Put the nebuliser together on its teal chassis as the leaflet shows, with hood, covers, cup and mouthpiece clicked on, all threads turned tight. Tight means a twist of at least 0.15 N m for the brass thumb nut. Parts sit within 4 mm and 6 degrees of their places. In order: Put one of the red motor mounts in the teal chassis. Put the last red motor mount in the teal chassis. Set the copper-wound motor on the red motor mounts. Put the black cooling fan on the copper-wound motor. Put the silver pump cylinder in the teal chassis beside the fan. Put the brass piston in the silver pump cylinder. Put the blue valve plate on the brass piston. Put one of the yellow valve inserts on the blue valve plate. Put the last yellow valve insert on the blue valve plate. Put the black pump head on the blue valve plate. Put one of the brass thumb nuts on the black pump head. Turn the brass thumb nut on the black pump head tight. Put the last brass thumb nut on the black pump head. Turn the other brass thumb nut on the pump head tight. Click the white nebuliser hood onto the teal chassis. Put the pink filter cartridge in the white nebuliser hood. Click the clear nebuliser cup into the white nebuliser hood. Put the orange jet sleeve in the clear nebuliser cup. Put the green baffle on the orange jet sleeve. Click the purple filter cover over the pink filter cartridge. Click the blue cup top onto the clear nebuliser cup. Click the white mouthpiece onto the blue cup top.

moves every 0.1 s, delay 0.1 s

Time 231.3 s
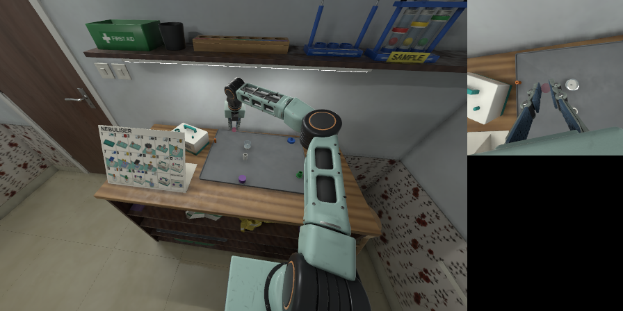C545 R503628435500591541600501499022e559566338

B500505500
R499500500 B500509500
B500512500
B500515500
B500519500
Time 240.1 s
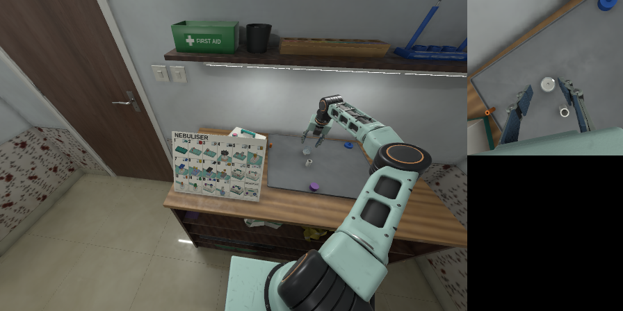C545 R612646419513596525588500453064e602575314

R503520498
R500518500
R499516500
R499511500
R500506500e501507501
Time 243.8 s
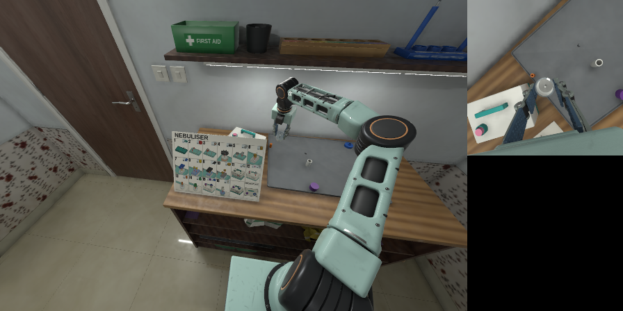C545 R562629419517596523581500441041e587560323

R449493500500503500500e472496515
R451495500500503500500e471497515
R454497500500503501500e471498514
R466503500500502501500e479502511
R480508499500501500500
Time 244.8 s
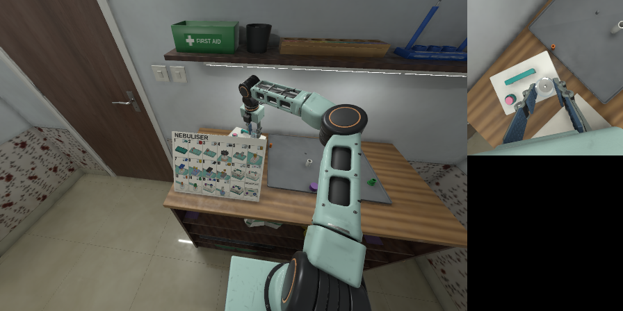C545 R530628419518596521576500435041e568559333

R501508500
R501508500
R501506500
R500505500
R500505500
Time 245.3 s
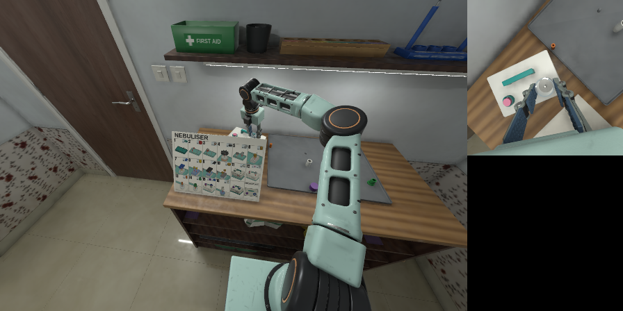C545 R530631419518596522576500435041e569560333

R500504500
R500503500
hold
hold
hold
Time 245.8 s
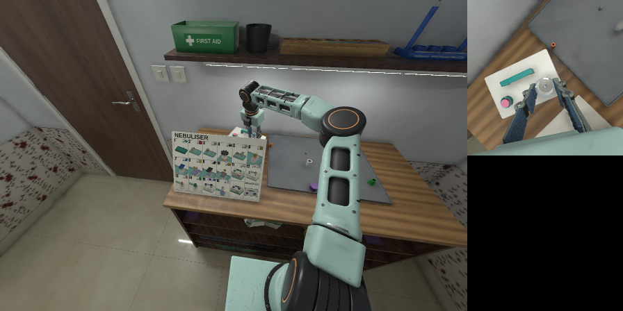C545 R530633419518596521576500435041e569561333

R500502500
R500505500
R500508500
R500509500
R500513500e502508502
R500516500e502511503
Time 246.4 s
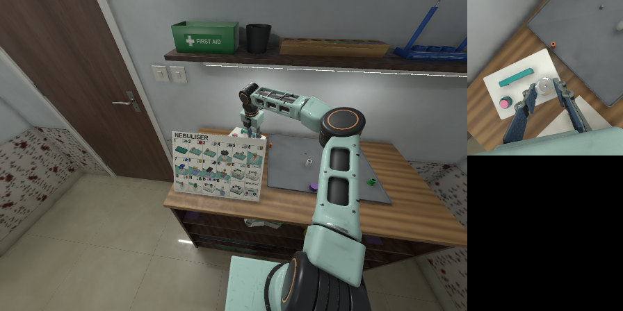C545 R530635420518596522576501435041e569562334

R500517500e501509503
hold
R500510500
R500504500
R500503500
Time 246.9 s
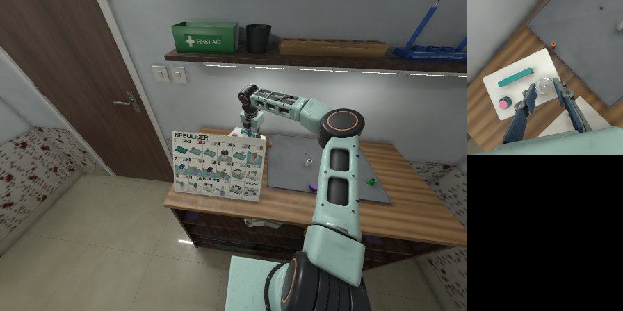C545 R530635420519596523576500435041e569562334

R500502500
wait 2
R500500500
R500499500
R500498500
R500497500499501500500
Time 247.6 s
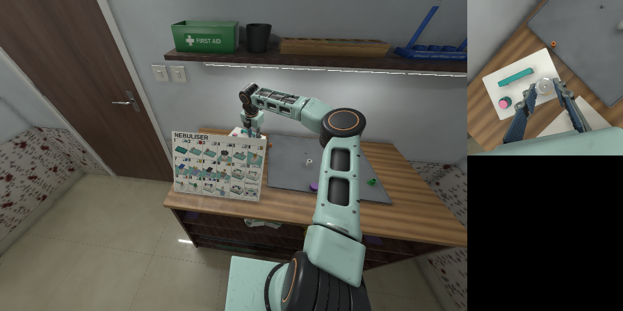C545 R530635419518596522576500435041e569562333

hold
hold
R500497500500500499511
hold
hold
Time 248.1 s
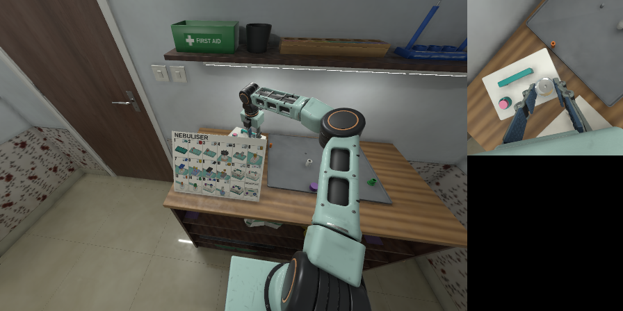C545 R530634419518596522576500435049e569562334

hold
R500500500
R500490500
R502481500
R509480500500498500500
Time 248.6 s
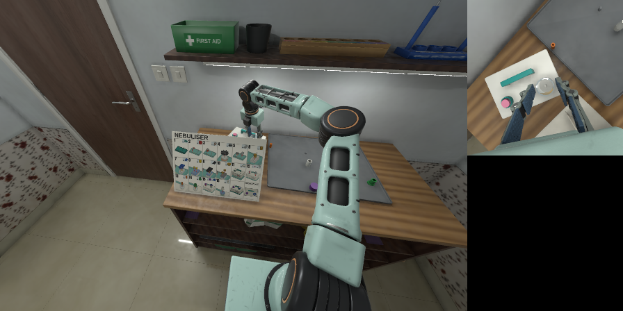C545 R530630419518596521576500435052e568560333

R519487501500495500491e514497493
R532495502500490501500e525502490
R542503504500487501485e531505487
R545511508500487500500e529510488
R542519511500486500500e524516492
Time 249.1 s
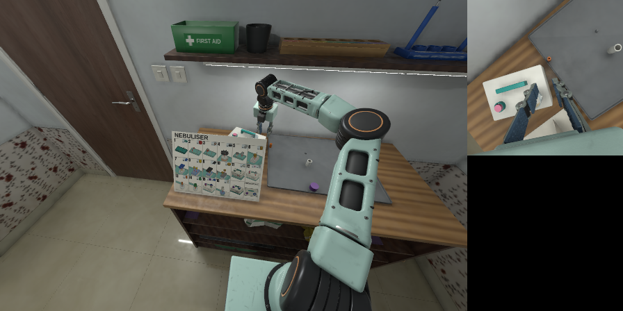C545 R548629421514596524587500450037e581561328

R536525516500487500500e517521496
R529528520501489500500
R517529524501491500500
R506528525501494500500
R498521521
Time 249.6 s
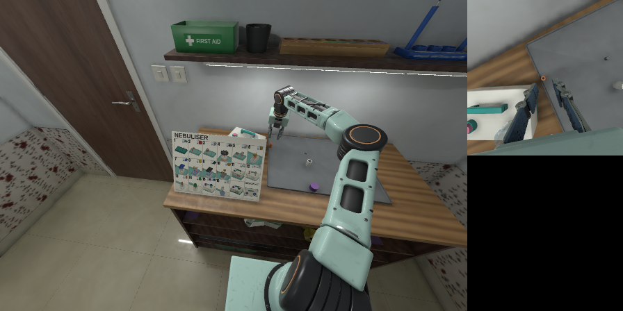C545 R561643432508596526595501468037e582573330

R495513514
R496505507501500499500
hold
hold
R500500500500500500500
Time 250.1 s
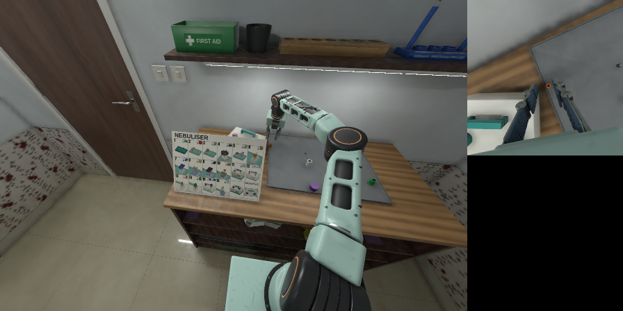C545 R560647436508596527595501469037e579576333

hold
R499500500
hold
hold
R502509499
R504517498500501499500e503510501
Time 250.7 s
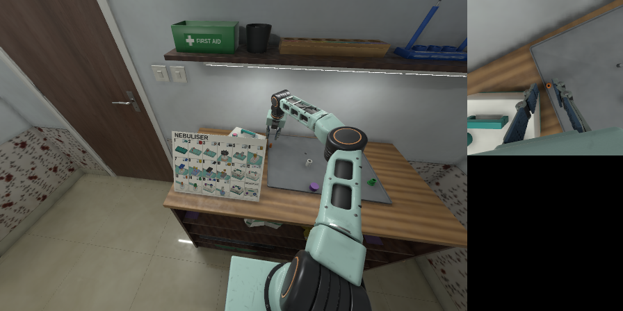C545 R561648436508596527595500469037e579576333

R504521498
R501519499
R500515500
R499510500
R499508500
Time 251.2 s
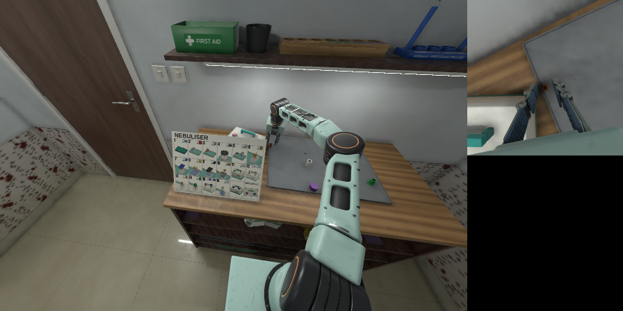C545 R562657435509596527595500468036e580581333

R498506501499500500500
hold
R498502501
R498502501500500499464
hold
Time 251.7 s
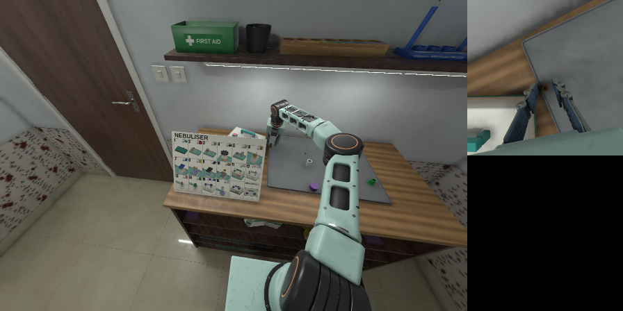C545 R562658435509596526595500468036e580581333

hold
hold
hold
R500499500
hold
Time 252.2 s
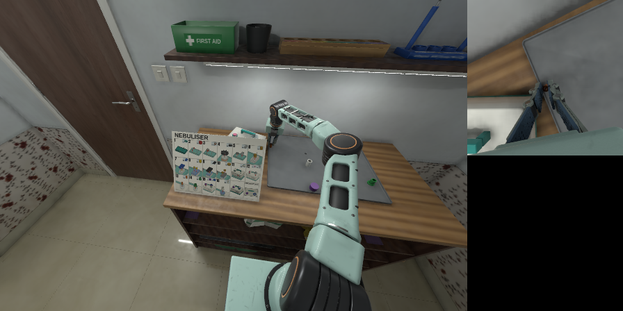C545 R562659435510596526595499468014e579581333

hold
hold
R500489500
R500477500
R499466497e501485498
R496460494500501500500e503481495
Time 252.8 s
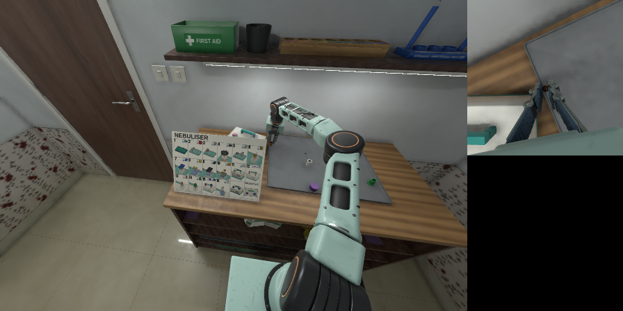C545 R561652435510596526595499468014e580577332

R489458484500504501500e506473491
R481459475499505501500e508471487
R475464470499506500500e505472488
R471468469499508500500e502474489
R467471470499508501500
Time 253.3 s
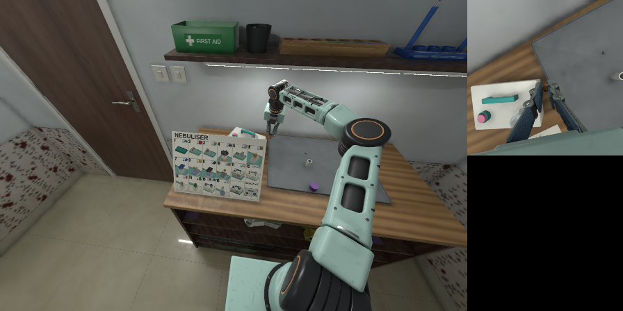C545 R552630424512596527592500460014e583562326

R463472475499508501500
R464480488499507501500
R467489501499505501500
R476499510e479505514
R485506513500501500500
